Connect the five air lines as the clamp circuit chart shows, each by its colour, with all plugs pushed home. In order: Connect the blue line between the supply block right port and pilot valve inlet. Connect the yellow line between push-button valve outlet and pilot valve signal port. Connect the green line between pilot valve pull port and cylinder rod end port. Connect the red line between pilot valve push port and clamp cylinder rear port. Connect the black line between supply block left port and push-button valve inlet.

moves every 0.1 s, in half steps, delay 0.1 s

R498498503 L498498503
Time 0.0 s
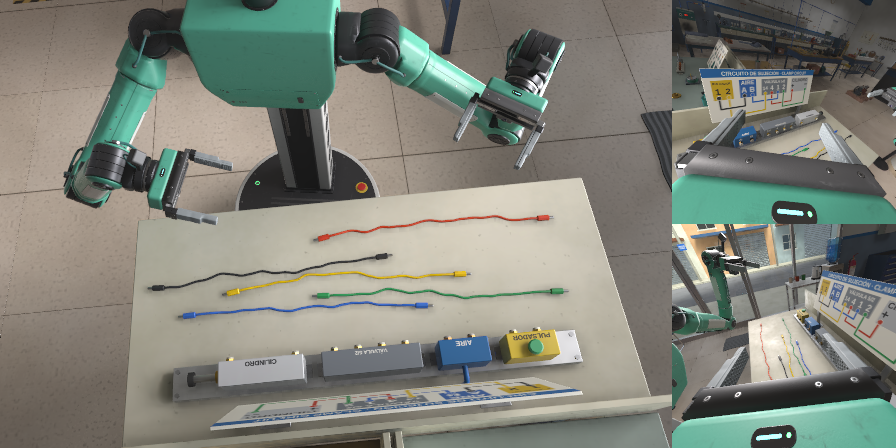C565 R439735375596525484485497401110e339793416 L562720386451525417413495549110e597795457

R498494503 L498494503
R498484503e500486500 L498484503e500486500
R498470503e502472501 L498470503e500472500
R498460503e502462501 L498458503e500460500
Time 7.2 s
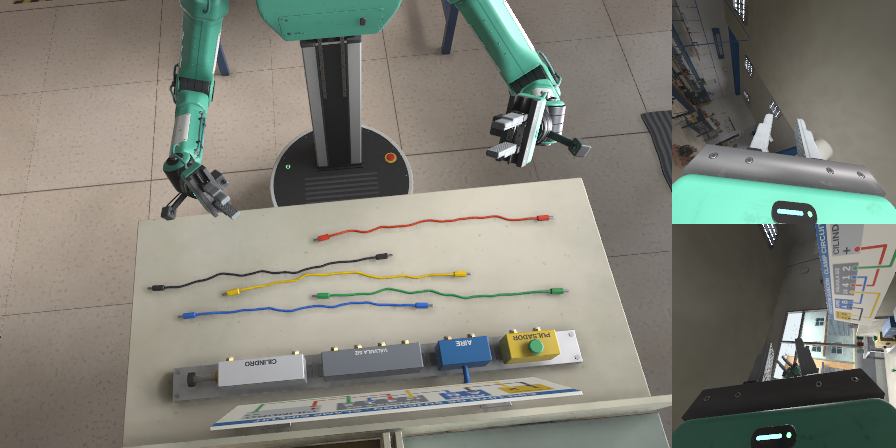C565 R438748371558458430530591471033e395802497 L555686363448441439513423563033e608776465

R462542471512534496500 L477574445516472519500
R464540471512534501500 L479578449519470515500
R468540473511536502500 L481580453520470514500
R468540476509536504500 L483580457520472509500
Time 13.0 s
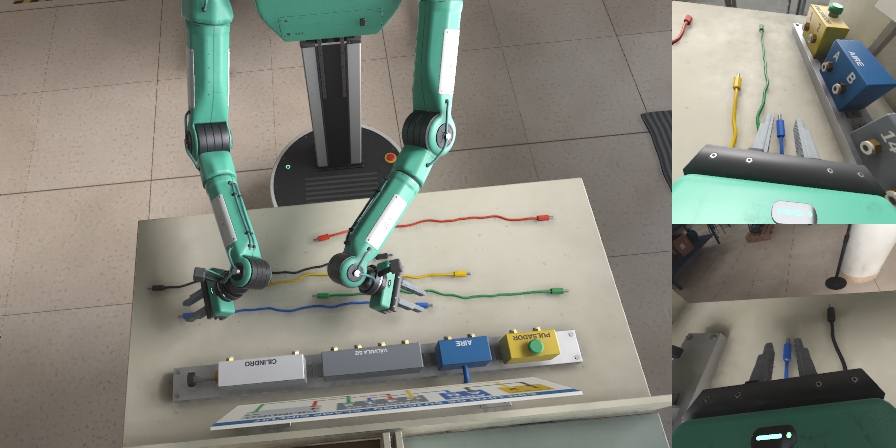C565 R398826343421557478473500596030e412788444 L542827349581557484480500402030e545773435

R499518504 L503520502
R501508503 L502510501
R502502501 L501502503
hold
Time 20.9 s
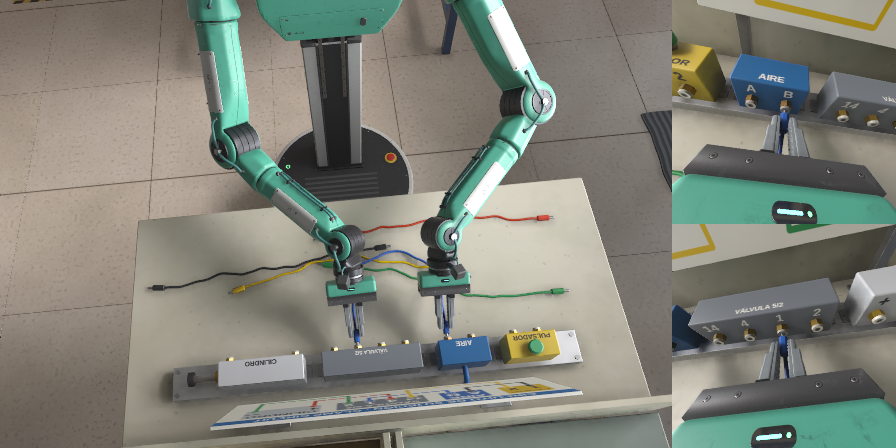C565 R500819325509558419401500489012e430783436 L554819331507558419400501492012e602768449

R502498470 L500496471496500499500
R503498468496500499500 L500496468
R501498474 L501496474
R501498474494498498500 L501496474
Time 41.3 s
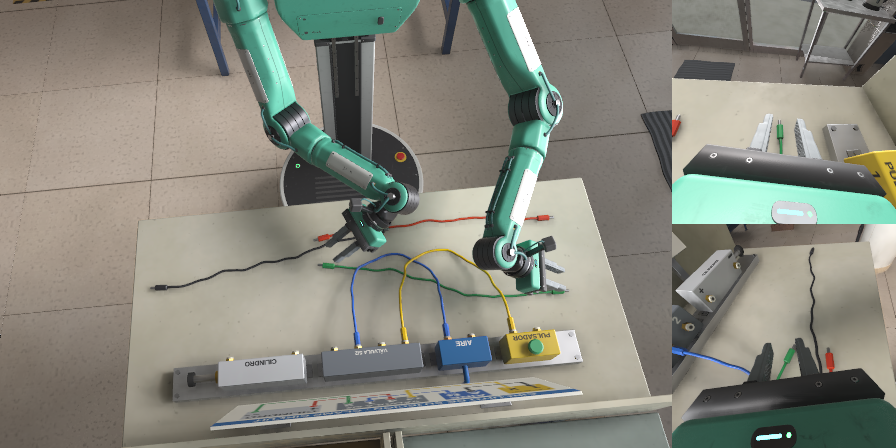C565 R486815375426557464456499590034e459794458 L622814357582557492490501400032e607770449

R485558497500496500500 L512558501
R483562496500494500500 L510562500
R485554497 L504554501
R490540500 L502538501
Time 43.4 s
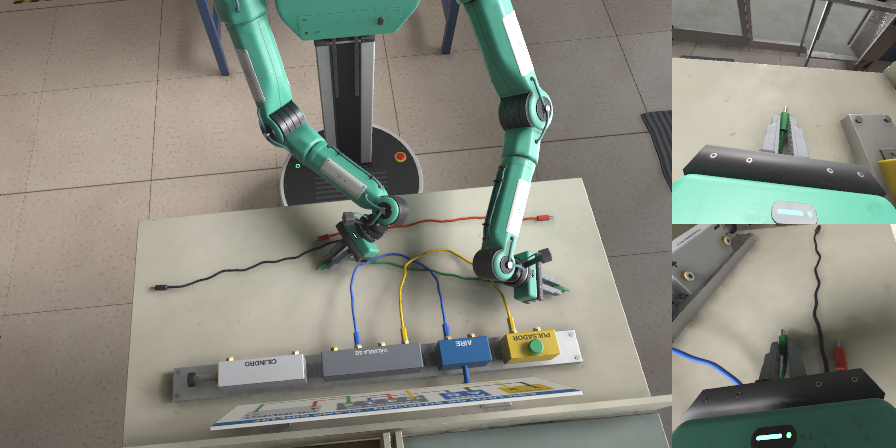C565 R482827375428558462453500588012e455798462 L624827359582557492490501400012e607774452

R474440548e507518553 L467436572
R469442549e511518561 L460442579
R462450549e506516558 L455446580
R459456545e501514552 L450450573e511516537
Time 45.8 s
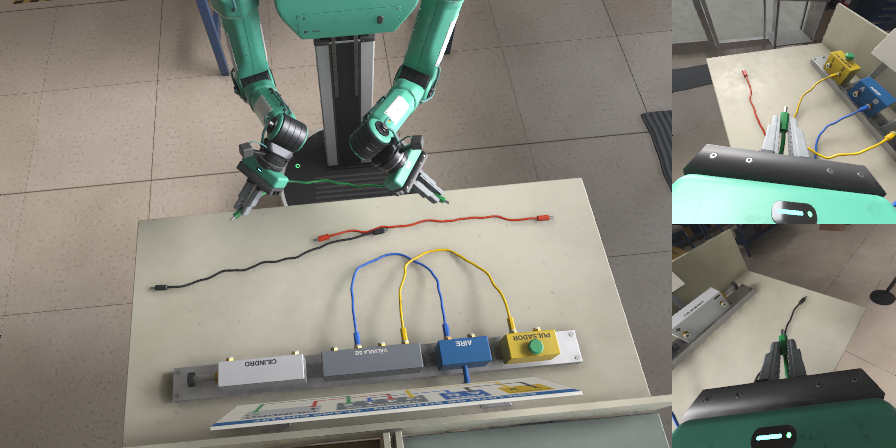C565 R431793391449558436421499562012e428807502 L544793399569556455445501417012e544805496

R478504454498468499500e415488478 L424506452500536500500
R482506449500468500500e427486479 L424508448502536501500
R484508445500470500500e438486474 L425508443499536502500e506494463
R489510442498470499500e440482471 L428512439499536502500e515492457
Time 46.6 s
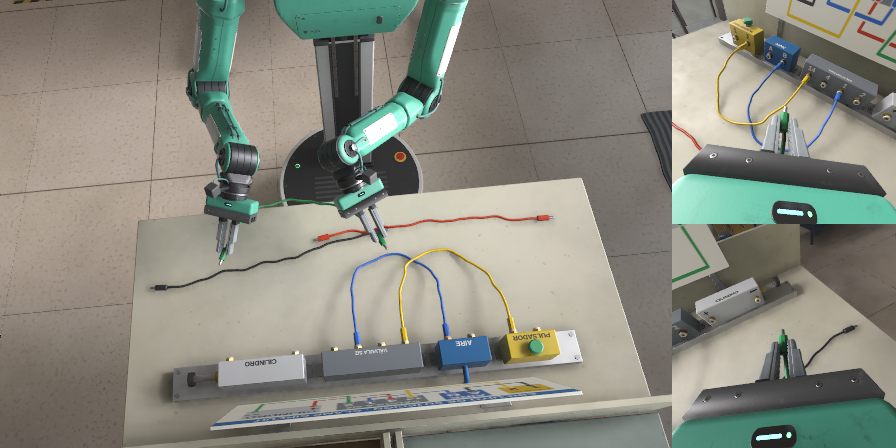C565 R425799366482558420402500522012e399799489 L513798374538557427411502455012e546801480

R504524430500468500500 L443522424499536502500
R508526428498468499500e435456439 L447526422499536502500
R510528425498472499500e434446430 L449530419499532502500
R509534424500478500500e453448424 L453532417502526501500
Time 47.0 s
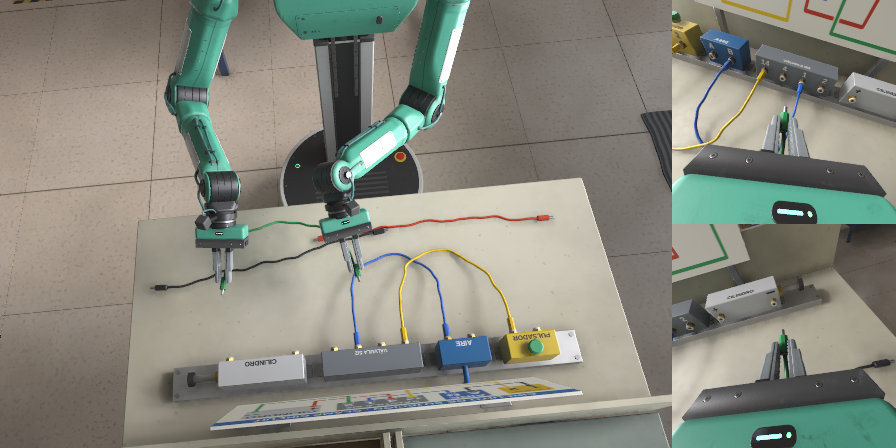C565 R425804350501557418400500499012e387790476 L499804356518557420402502480012e547796468

R509538424502486501500e488466426 L458536416502518501500
R511540427500492500500e503472429 L467540421499510502500
R511540437e511478437 L475538434e480456440
R507534451 L483532447e490456440
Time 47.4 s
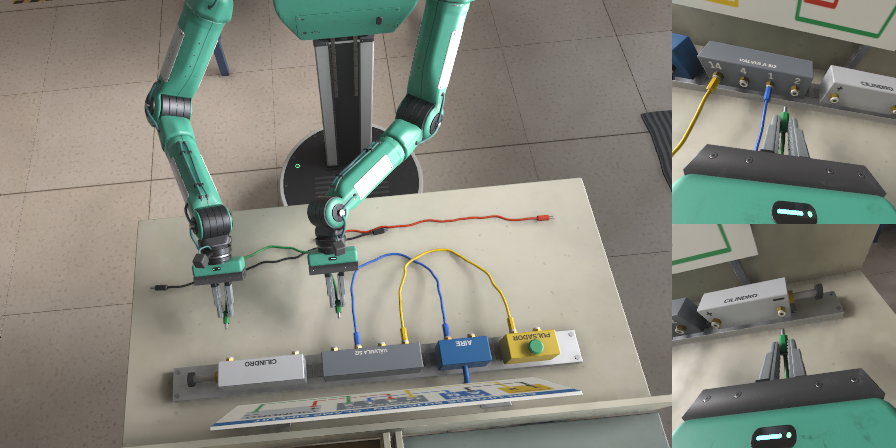C565 R426813333509558419401501490012e385783462 L490813338508557418400502491012e542788455

R508526467 L493524464
R505516482 L501516481
R503506495 L502506494
hold
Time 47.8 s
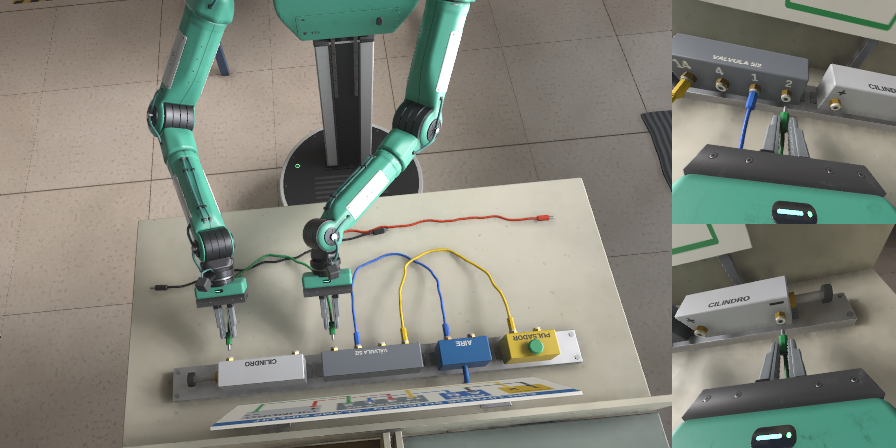C565 R426819326509558419401501490012e388783458 L488819331508557418400501491012e541784450

hold
hold
hold
hold
R506496502 L503498502
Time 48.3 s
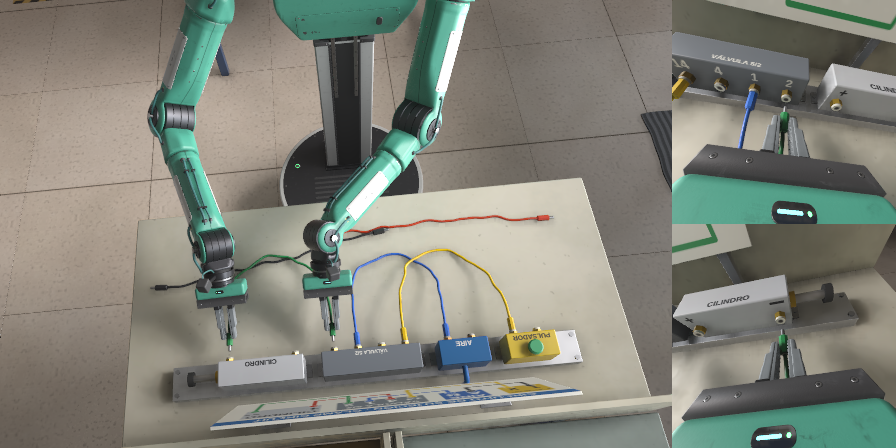C565 R426819326509558419401501490012e389783457 L488819331508557418400501491012e541784450

R508496503 L504498501
hold
hold
hold
R501494496 L502496497
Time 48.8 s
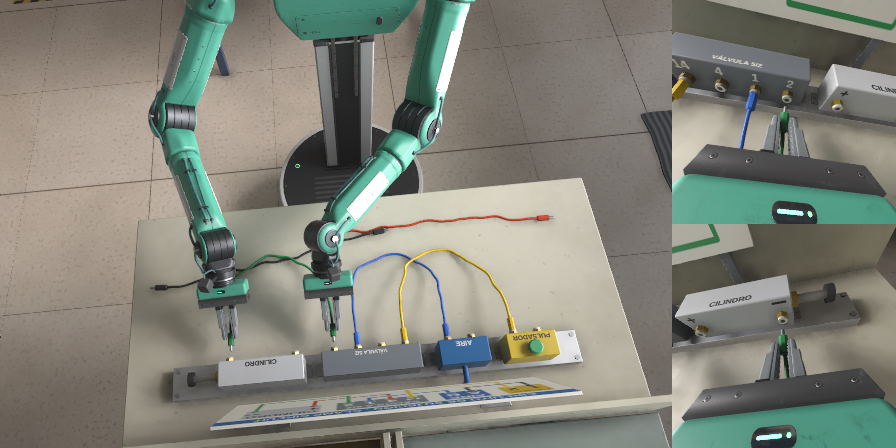C565 R427819326509558419401501490012e389783457 L489819330508557418400501491012e541783449

R501492488 L503496492
R502492487 L502496489
R503496488e499488480 L502496489
R502496489e495484479 L504496491
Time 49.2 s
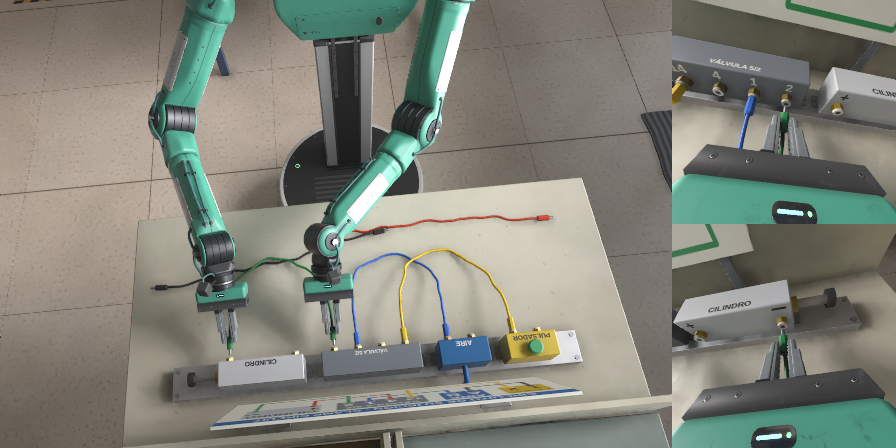C565 R427818322509557419401501490012e389782454 L489819327508557418400501491012e540782447

R501496491e496484481 L503496492
R503496492 L503498492
R503496492 L503498492
R503496492 L503498492
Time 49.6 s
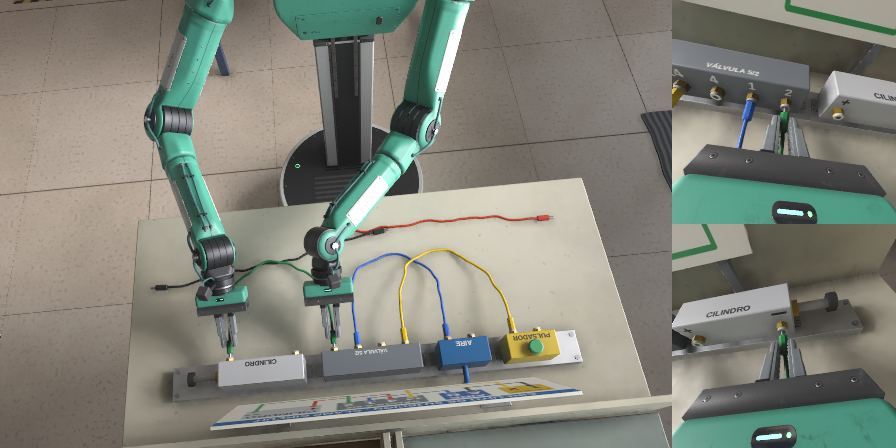C565 R427818321509558419401501490012e389780452 L489819326508557419400502491012e539780446

R503498495497500501500
hold
R502496497
R503496495 L502498497
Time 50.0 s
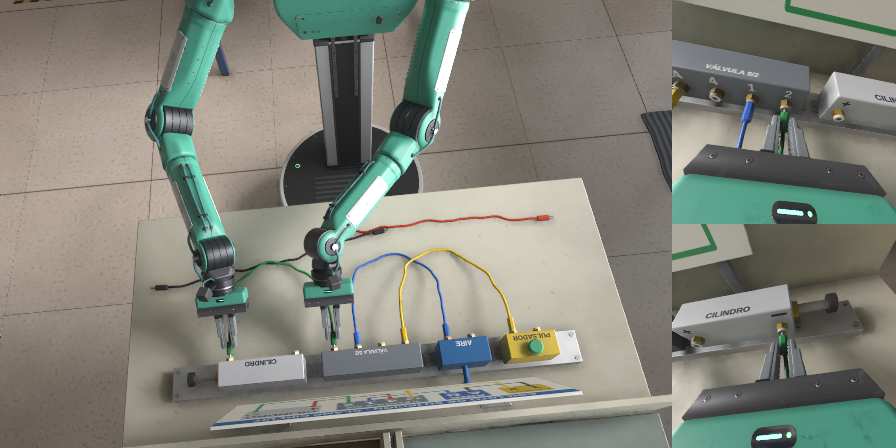C565 R427818320509557419401501490012e389780451 L489819326508557418400502491012e539779445

R505496486 L503496488
R504496476 L504496476
R506496470496498499500 L503496471497500501500
R504496469 L504498469
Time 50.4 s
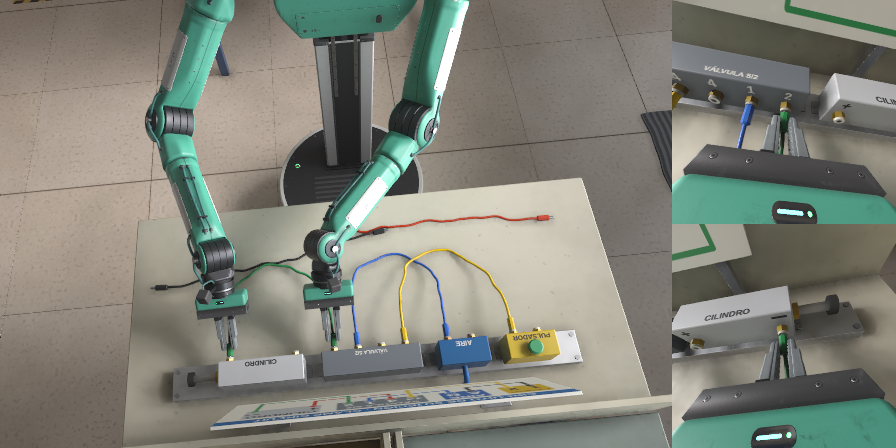C565 R427818318509558419401501489012e390779449 L489819324509558419400502490012e538777443

R504496473 L504496473494502501500
hold
R504496473
hold
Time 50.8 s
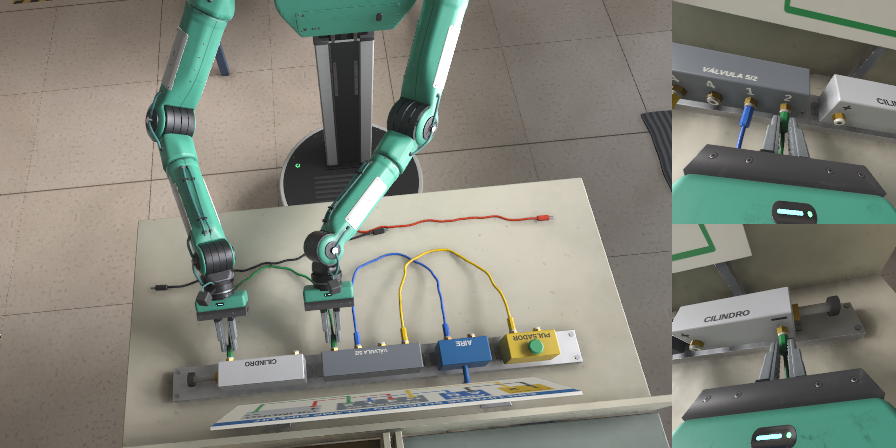C565 R427818318509558419401501489012e390778448 L489819324508558419400502491012e537776443

R504496483 L502496482
R503496492496500499500 L503496492
R502496501 L502496501497500501500
R503496507 L503496507
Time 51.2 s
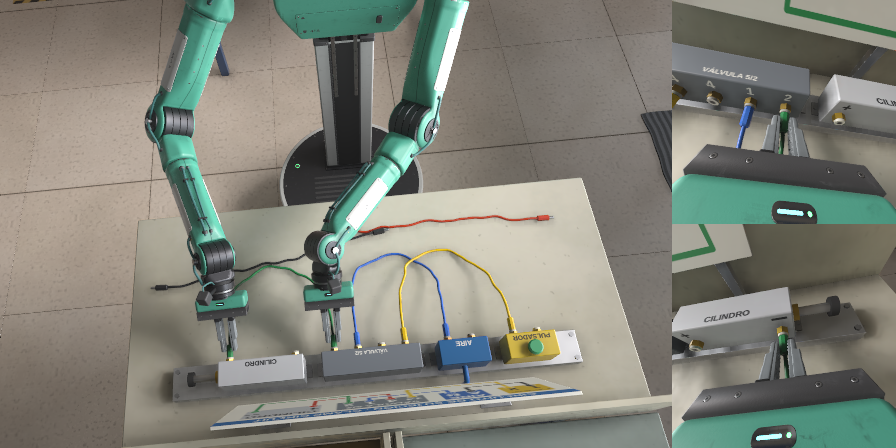C565 R427818318509557419401501489012e389779449 L489819324508558419400501491012e539778444

R503496507 L503496507
L503496507
hold
hold
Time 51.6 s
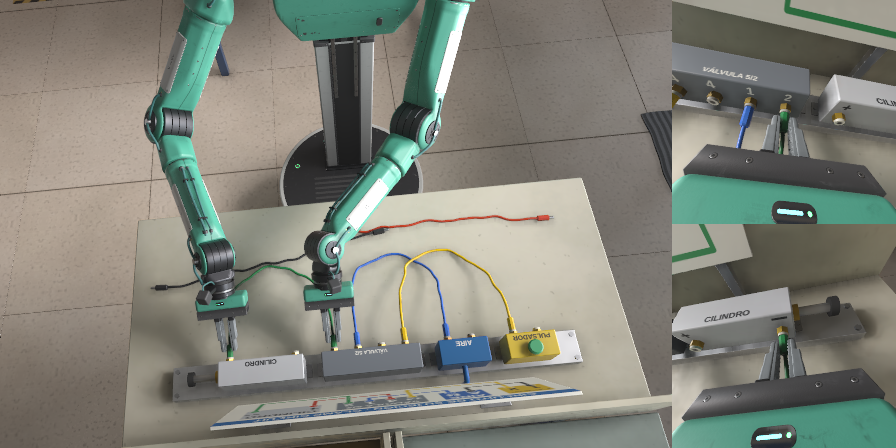C565 R427818318509557418401501489012e389779450 L489819324508557418400501491012e539779444

R503496507502500501521 L503496507500500500521
hold
hold
hold
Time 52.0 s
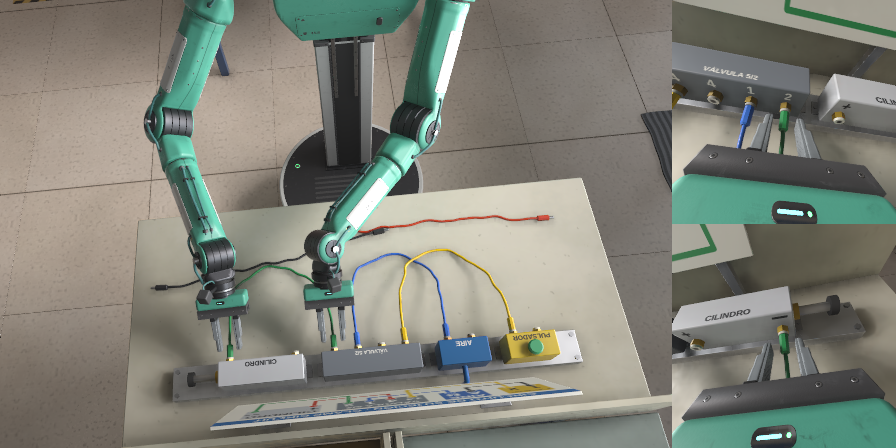C565 R427818320509557419401501490033e389779451 L489818325508557418400501491033e539779445

R504494505 L509492508
R506486512 L518480520
R511476527 L535472534
R517466539e492510522 L552466548500498500500
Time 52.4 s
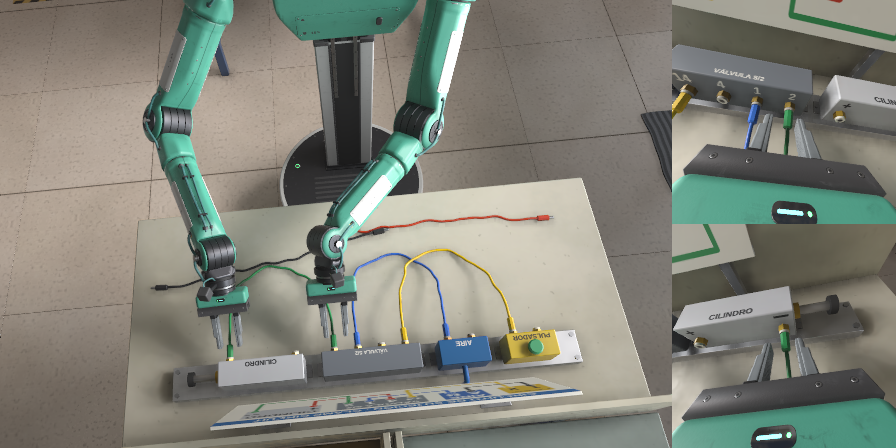C565 R429815323509558419401500490033e387779452 L494814330508558419400501491033e544783448

R523468547498504499500e499516526 L569466555500492500500
R530470552498508499500e508520527 L579470559500486500500
R533476554500514500500e521528526 L587474560500480500500
R538480555500520500500e536536525 L592480561500472500500
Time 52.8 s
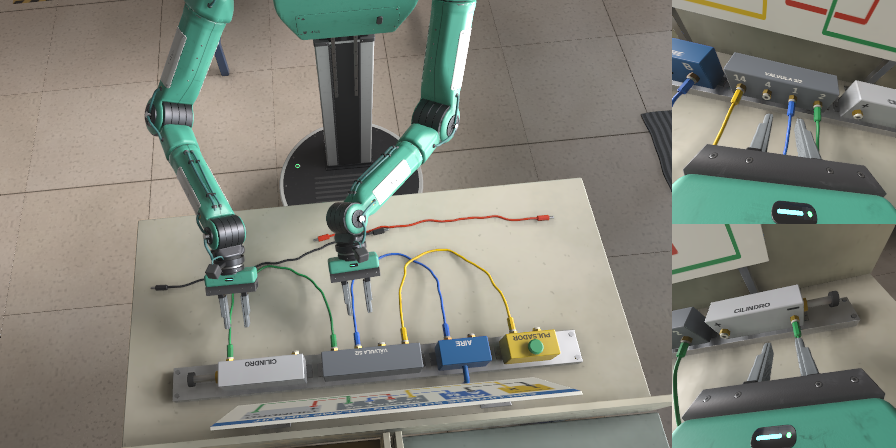C565 R435809334502557418400501498033e388784459 L512808343518558420402501479033e556792458

R539482556500524500500e549540524 L595484560498466499500
R539484556499528502500e556540521 L597486560498464499500
R541488557499530502500e562538519 L596488561500464500500
R541490557500530500500e568536518 L597492560500462500500
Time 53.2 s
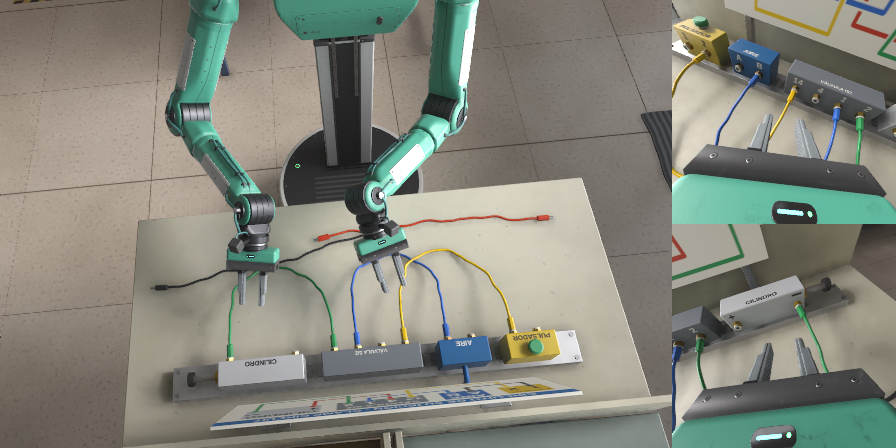C565 R443806345487557419401500516033e399793465 L530805354535557426409501458033e562798469

R541492557500530500500 L597494560500462500500
R542496556500530500500 L597496560500464500500
R544498557502530501500 L598498558500464500500
R544498557502530501500 L598498558500462500500
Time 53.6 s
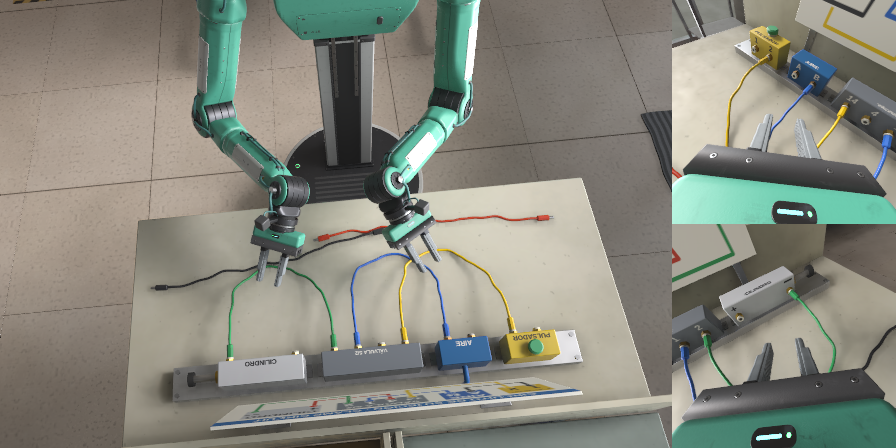C565 R452806357469557424407500538033e414799469 L551804367554557438424501435033e567801477

R542500556500530500500 L598500558500462500500e513508531
R542504556500530500500 L596504558501464498500e513508531
R542506556500530500500 L596506558501464498500e517506529
R542506556500530500500 L597508557500464500500e519506525
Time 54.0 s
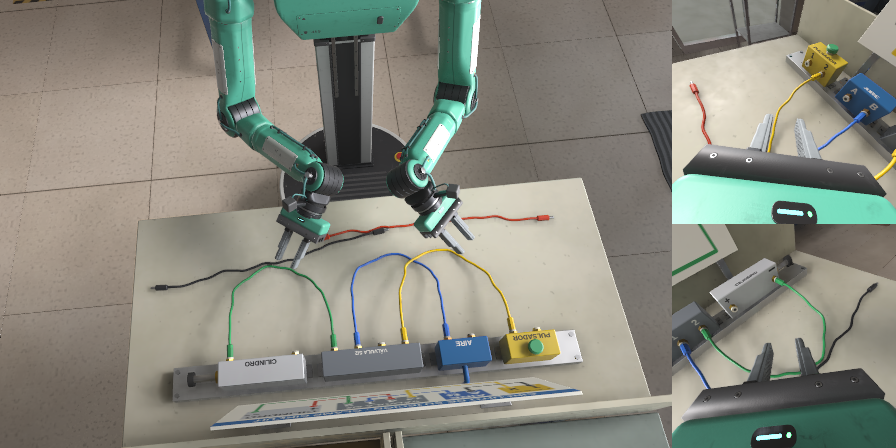C565 R462807369453557433419500558033e430803473 L572805379568557455444501417033e571803484

R543510554500530500500 L595508556500464500500
R541512553502530501500 L594510557500464500500
R540514552502528501500e576500523 L592514556500464500500
R540518552500528500500e586500537 L591518555501466498500
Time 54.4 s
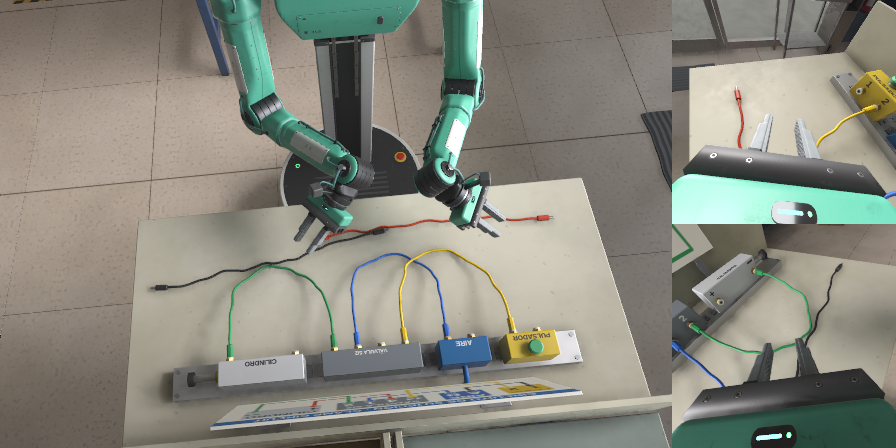C565 R472810381439557446433499575033e445804477 L593808391578558475469501405033e576804490

R539522553500524500500e571498534 L591520555501472498500
R536524549500518500500e544496521 L587526553500480500500
R531528543500512500500e520498509 L576530548498486499500
R523530533500506500500e503500502 L562534540
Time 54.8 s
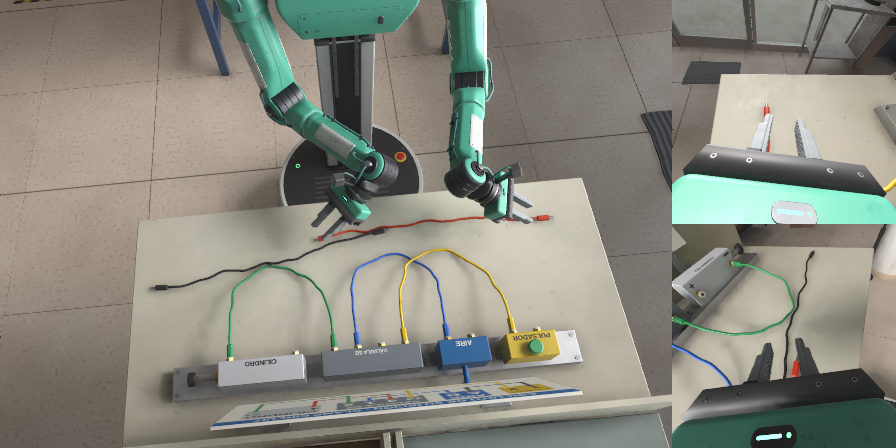C565 R480815392431557455445499584033e456803483 L613814402581557488485501401033e582804498

R516526523e496500499 L544532528500498500500
R509520516e497500501 L526526518500498500500
R503514509 L512516511
L504504505
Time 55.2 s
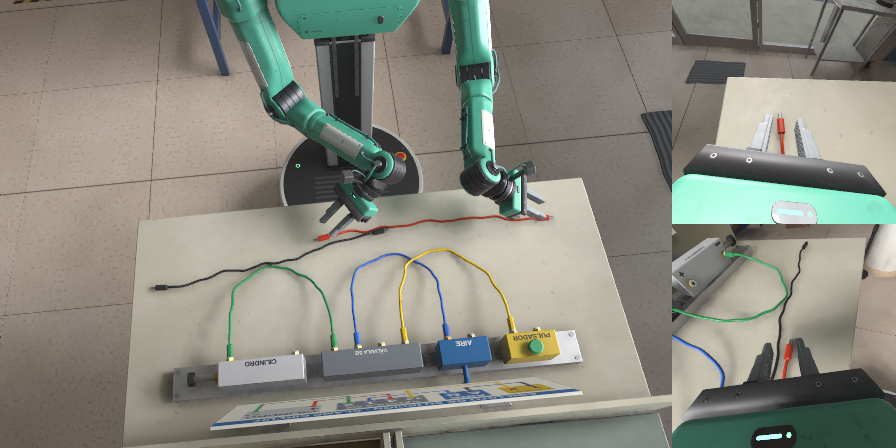C565 R483820395431557456446499584033e456803483 L620820407581557489487501401033e585804504

hold
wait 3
R496498502 L496498502
R494500501 L493498503
R494500501
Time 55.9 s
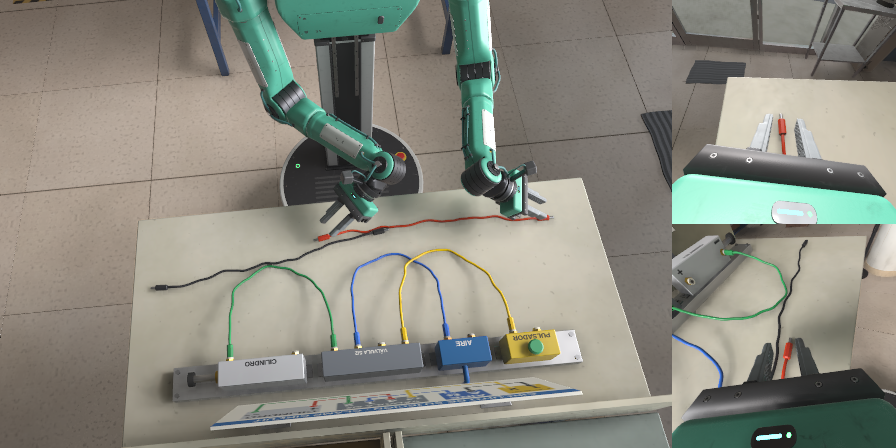C565 R483820395431557456446499584033e455804484 L620820407581557490487501401033e585804504

hold
hold
R493512500500500500503 L504510501500500500497
R489526498 L510522500
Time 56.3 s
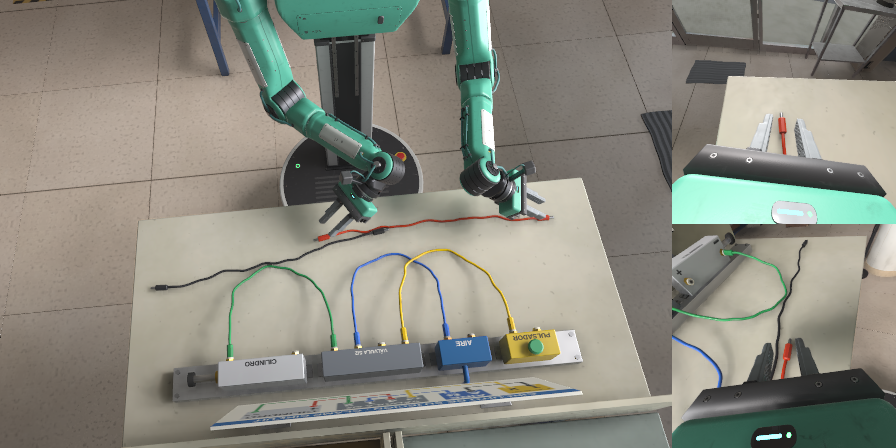C565 R482821395431557456446499584033e455804484 L620821407581557489487501401033e585804504

R488536497 L511532498
R488538497 L511536498
R489532498 L507530500
R496522499501500498500 L503522502
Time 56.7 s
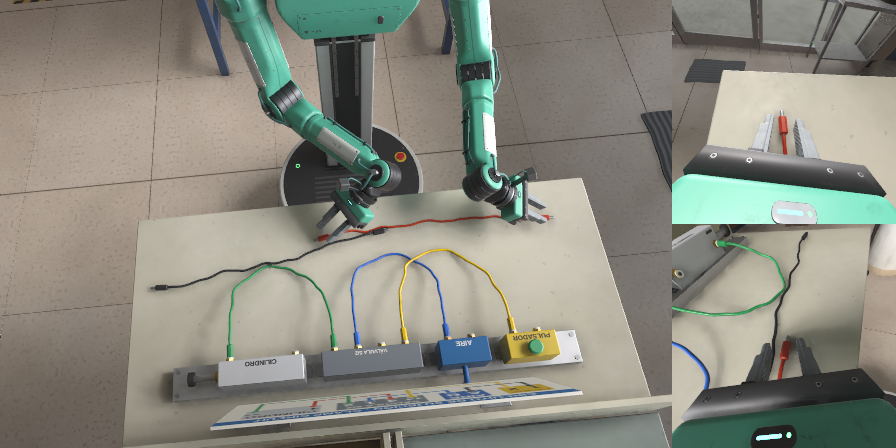C565 R480829394431557456446499584036e453804484 L623828406581557490487501401030e586804504

R497514501 L499512502
R497512501 L497506501
R497512501 L498502499
hold
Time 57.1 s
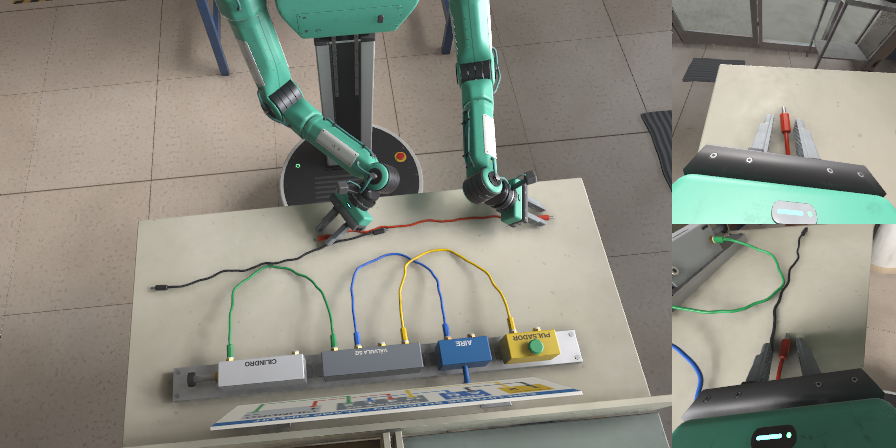C565 R480830394431557455446500584036e453804484 L623831407582557489487501401030e585804504

hold
R497512501504500501464 L498502499500500500470
hold
L498502499
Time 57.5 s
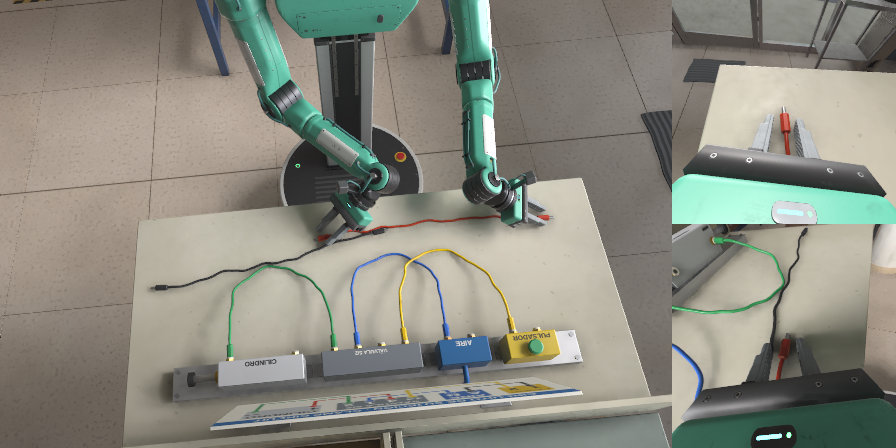C565 R480830393431556455446501584018e454804484 L623831407582557490487501401017e585804504

hold
hold
hold
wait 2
R495500504 L491484496
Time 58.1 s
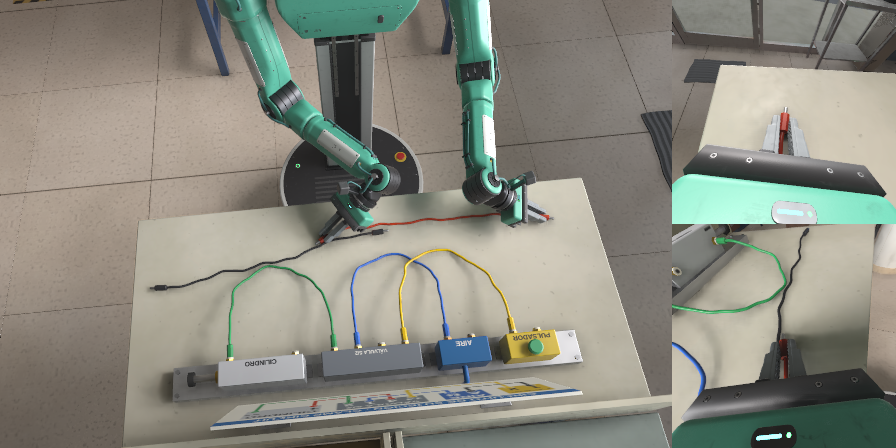C565 R480830393431556455446501584012e454804484 L623831407582557490487501401012e585804504

R496486502 L480462491499502502500
R499466497503498499500 L464440485500504500500
R503446492500496500500 L449430479500508500500
R502438487498490499500e504496491 L434428472500518500500
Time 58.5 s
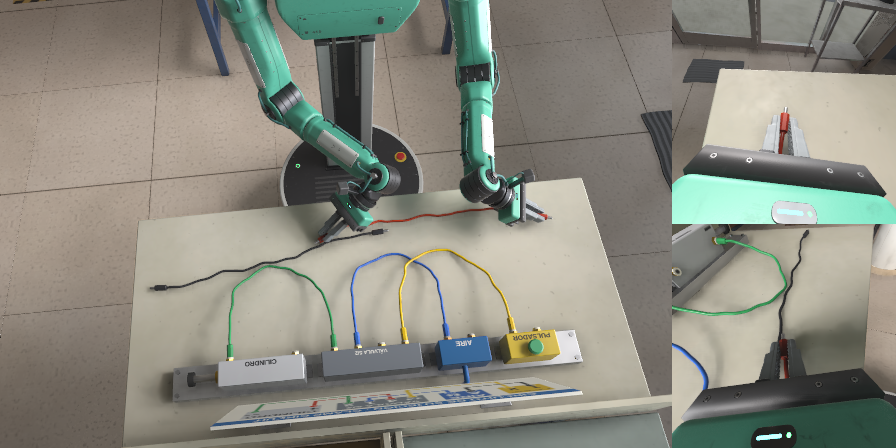C565 R480825392431557456445499584012e454804482 L618822403581557488484501401012e584804501

R499438477498484499500e511498502 L424432465500526500500
R496442471500478500500e499500497 L416442459498532499500
R492446465500474500500 L413452457498536499500
R489452459499472502500 L412462454500536500500
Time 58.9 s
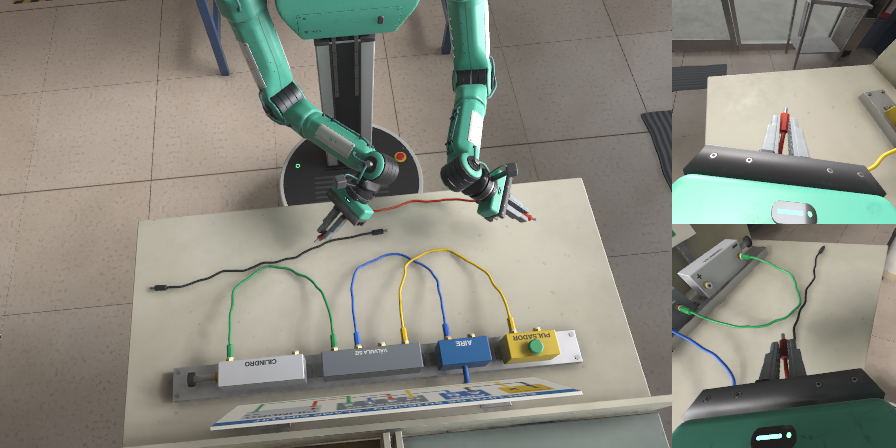C565 R481812386438558447434499575012e453804481 L601809395577557471464501407012e582804496

R487458452500472500500 L409468452500536500500
R485468448498470499500 L410474450500538500500e485498473
R483474447498470499500 L410478450500538500500e485498473
R481480446500472500500 L409484449500538500500e487496469
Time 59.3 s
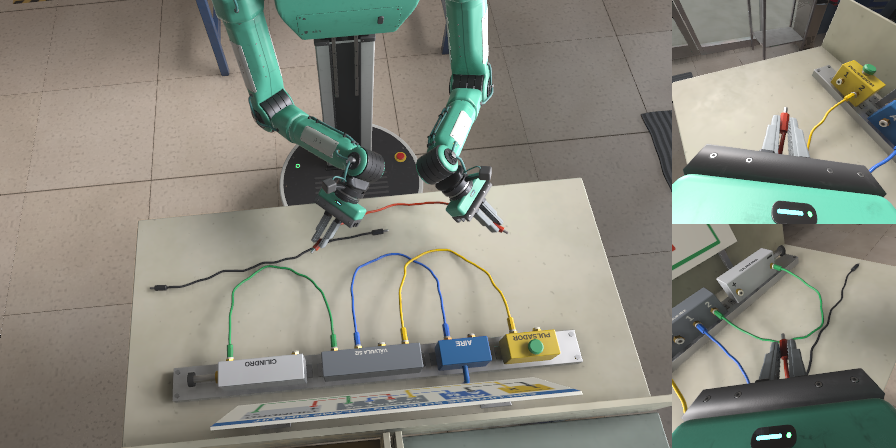C565 R477803374454558433417499556012e444803475 L579802383564557449436501423012e579803490

R481486443500472500500 L407490448500538500500
R480492440498470499500 L410494448499538502500
R479498442498470499500 L411498446499538502500
R479502442500470500500 L409502445500538500500
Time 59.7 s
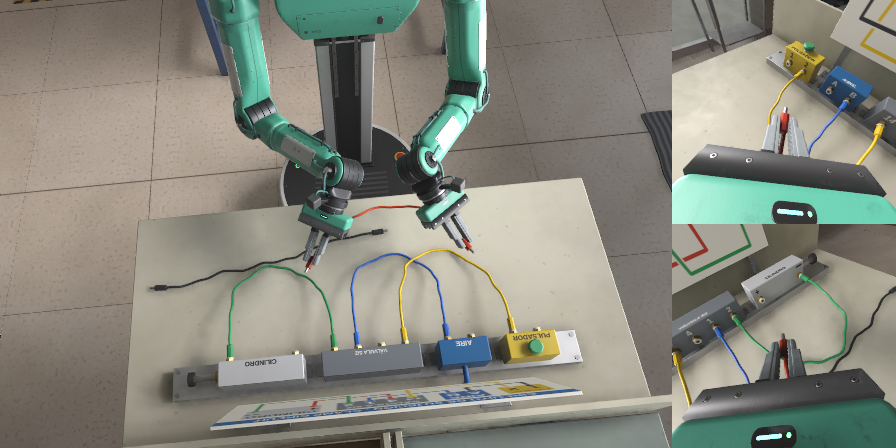C565 R473802362467558425408500540012e433801468 L561801372549558434419501441012e577802483

R481508443500472500500 L410506443500538500500
R481512443500472500500 L413510443499538502500e487488462
R482518444500470500500e439478465 L416514442499538502500e487488462
R482522444500472500500 L417520441500536500500e487484455
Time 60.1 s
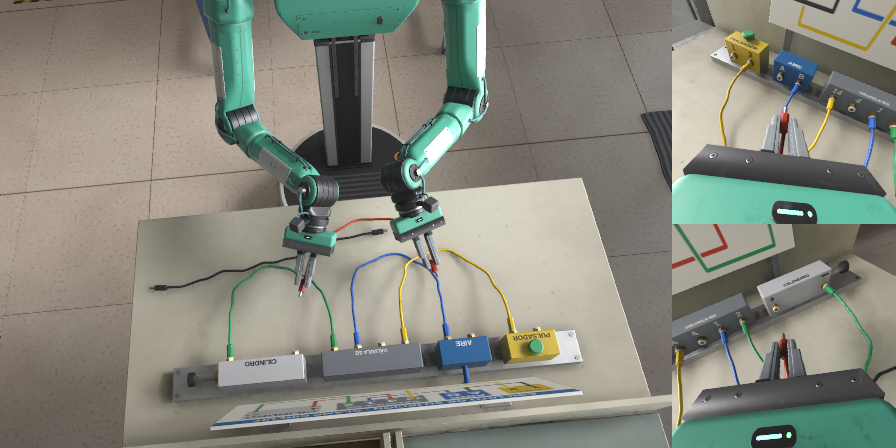C565 R469804348484558420402499519012e421798462 L541803359528558423406501467012e574799474

R484526445500474500500 L418526436500534500500e483480450
R486530447500480500500 L422534434501526503500
R488532450500486500500 L429540434501516503500
R492532458 L443542442500508500500
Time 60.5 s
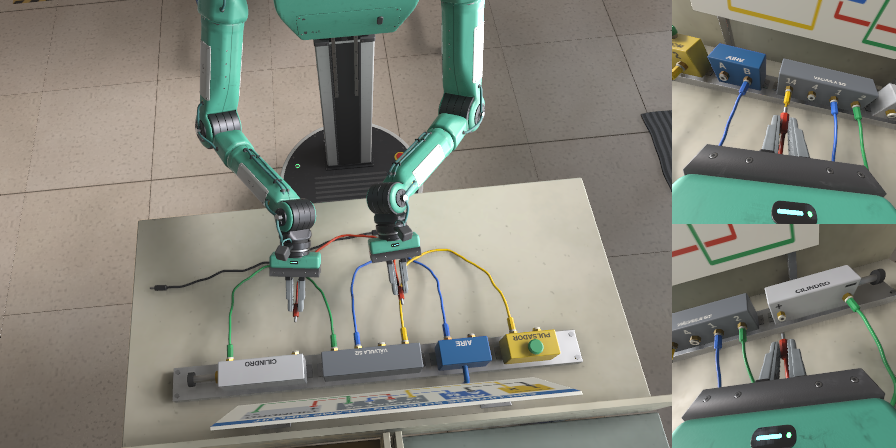C565 R465812334499558419400499501012e414793455 L521811343510558419401501489012e568795463

R495528468 L461538451
R500520478 L478532465
R501512488 L490522479
R502506497 L497510491
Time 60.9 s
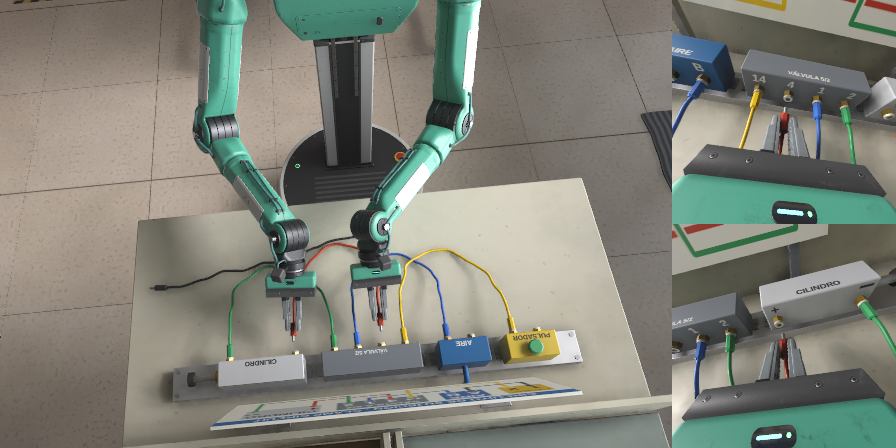C565 R464817328500558419400500500012e415792452 L515818334509558419401502490012e561791456

R502500501 L501502498
hold
hold
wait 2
L503498502
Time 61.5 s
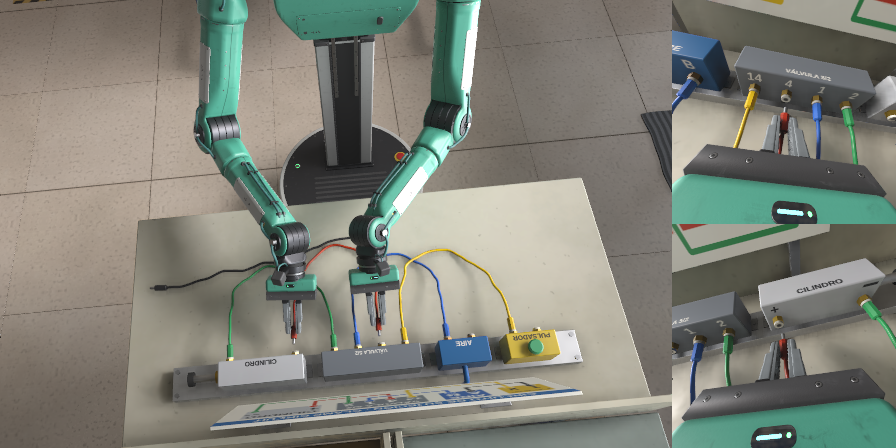C565 R464818328500558419400500500012e416792452 L515819333509558419401502490012e561791456

R503496502 L506500502
hold
hold
hold
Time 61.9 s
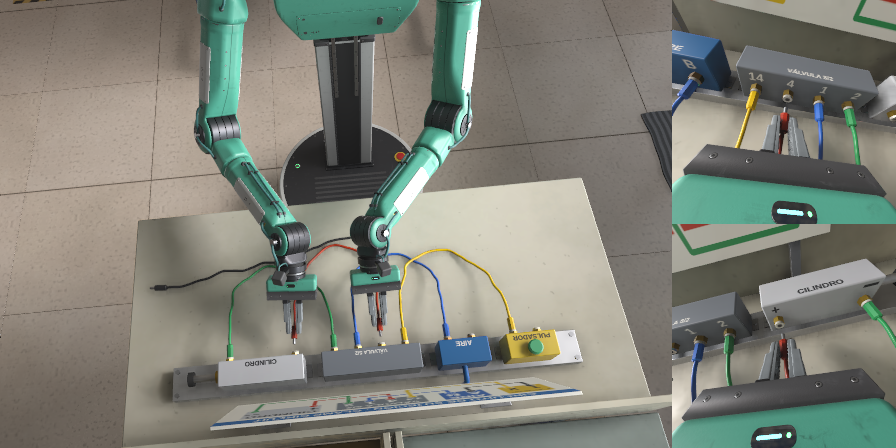C565 R464817328500558419400500500012e416792452 L515819333509558419401502490012e561791456

R501498498498494499500 L501496498
R502498494498488499500 L502496497500502500500
R500496493497486501500 L502496494
R500496493497488501500 L502498494500502500500
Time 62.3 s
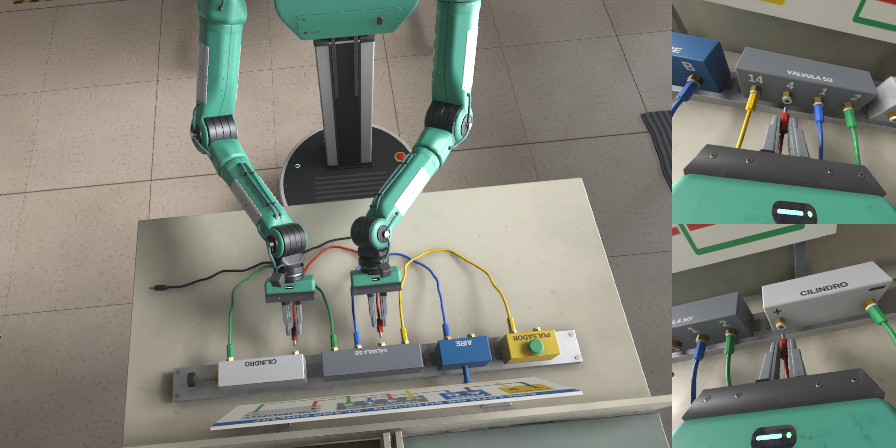C565 R464817326506557418400499492012e413790451 L516819332508558419400502491012e561790455

R501498491498492499500 L501498491
R504498491 L502496489
R504496491 L502496489
R502496489 L502498489
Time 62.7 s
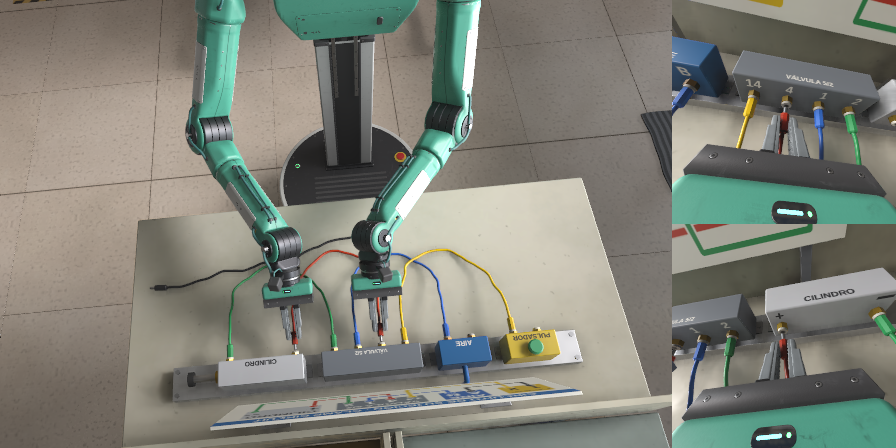C565 R465817324509556418401500489012e412789449 L516819329508558419400502491012e561789453

R502498489 L501498491
R503498492 L503498492
R502498494
L502498494
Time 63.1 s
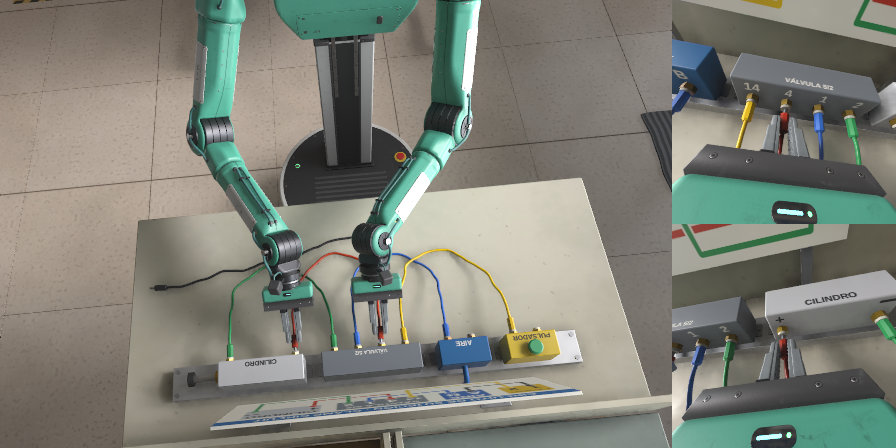C565 R465817323509557418401500489012e412788447 L516819328508558419400502492012e560788452

hold
hold
R503498485 L503498485497500501500
R504496473497500501500e522494481 L504498473
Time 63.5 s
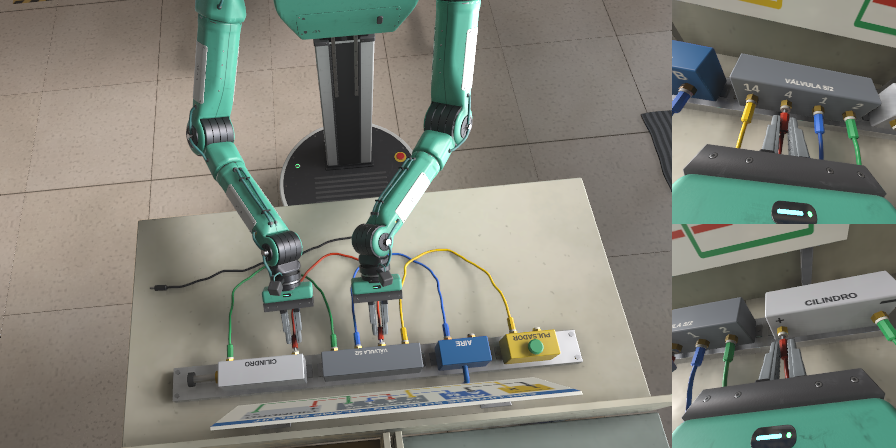C565 R465817322509557418401500489012e413787447 L516819327508558419400502491012e560787451

R505496472 L505498472497500501500
R504496469 L504498469
R504498473 L504498473
R503498475
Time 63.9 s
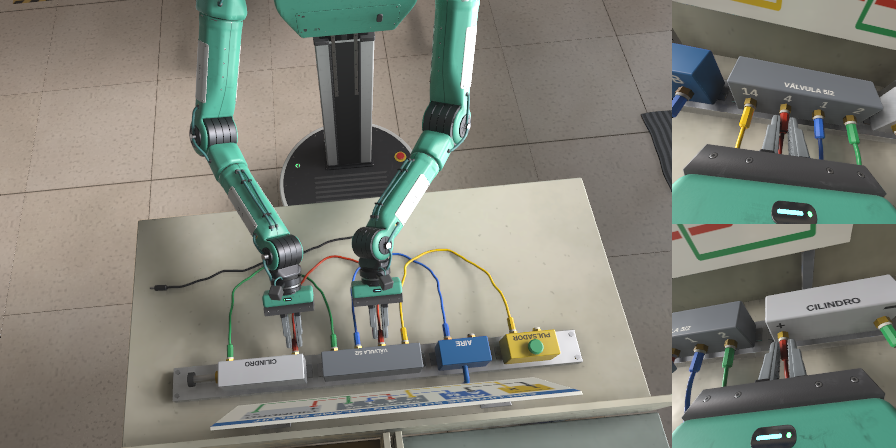C565 R465817320508557418401500490012e415787445 L516819326508559419400501491012e559786449

hold
R502498482
R501498491 L504498483
R500498500 L505498493
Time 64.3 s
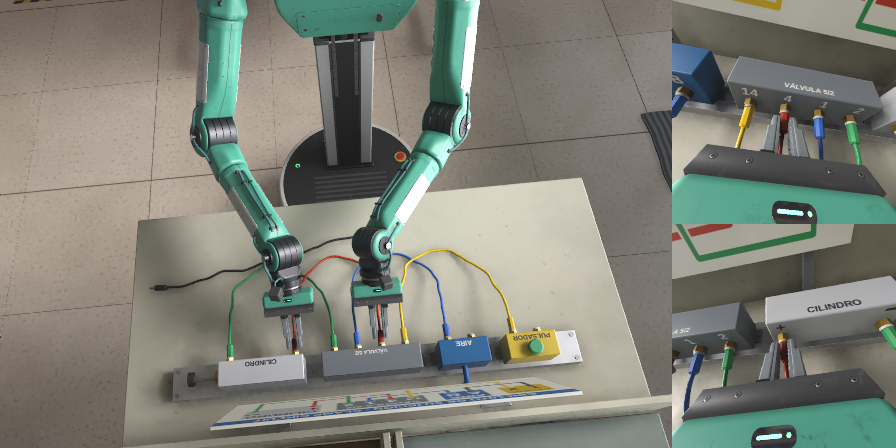C565 R465817319508557418401500490012e415787445 L516819326508559419400501491012e559786449

R500498510498500499500 L503498502497500501500
R500498514500500500500 L503498507
R499498516 L502498508
Le493502503
